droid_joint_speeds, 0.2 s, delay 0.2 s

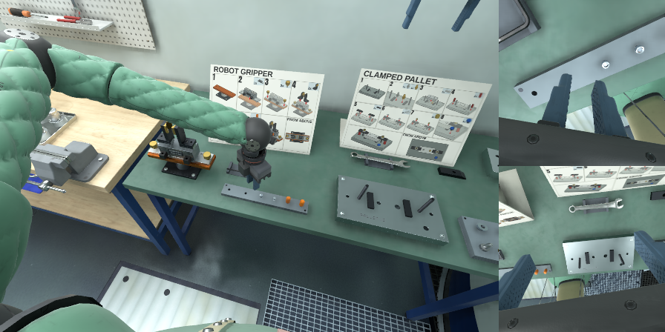R joints 99 49 -81 87 -85 105 -141, 861 -350 1329, 0 0 -100, 0 -100 0, 110. L joints 90 36 -114 122 76 -70 43, 586 65 936, -1 0 -100, -72 -70 0, 24. Torso joints 796. Base. Head 8 49. Camera 143 10 1551, 64 10 -77, 15 -99 0

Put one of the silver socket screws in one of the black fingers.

[0.00, 0.00, 0.00, 0.01, 0.00, 0.00, 0.01, 0.00, -0.05, -0.04, 0.01, -0.02, -0.04, 0.01, 0.11, 0.78, 0.000, 0.000, 0.000, 0.00, 0.00, 0.00]
